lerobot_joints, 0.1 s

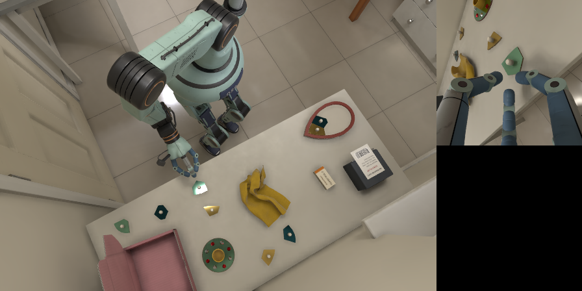R joints 86 55 136 117 63 -9, 164 -367 813, 75 -26 -61, -58 19 -79, 22, tips 0 -19 147, 17 9 146, -17 9 146. Torso joints 283. Base. Camera 365 -456 1933, -16 20 -97, 78 63 0
{"j1.pos": 86.1, "j2.pos": 54.6, "j3.pos": 135.7, "j4.pos": 116.6, "j5.pos": 63.5, "j6.pos": -8.6, "grip.pos": 16, "thumb_x.pos": 0.0, "thumb_y.pos": -19.3, "thumb_z.pos": 146.9, "index_x.pos": 16.8, "index_y.pos": 9.1, "index_z.pos": 146.1, "middle_x.pos": -16.6, "middle_y.pos": 9.3, "middle_z.pos": 146.4, "t1.pos": 283.1, "forward.pos": 0.0, "left.pos": 0.0, "turn_left.pos": 0.0}

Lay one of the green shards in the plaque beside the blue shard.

{"j1.pos": 81.5, "j2.pos": 54.6, "j3.pos": 132.4, "j4.pos": 118.5, "j5.pos": 62.1, "j6.pos": -5.0, "grip.pos": 16, "thumb_x.pos": 0.0, "thumb_y.pos": -18.7, "thumb_z.pos": 146.3, "index_x.pos": 16.7, "index_y.pos": 9.0, "index_z.pos": 146.1, "middle_x.pos": -16.7, "middle_y.pos": 8.5, "middle_z.pos": 145.5, "t1.pos": 283.1, "forward.pos": -0.1, "left.pos": 0.0, "turn_left.pos": 0.0}
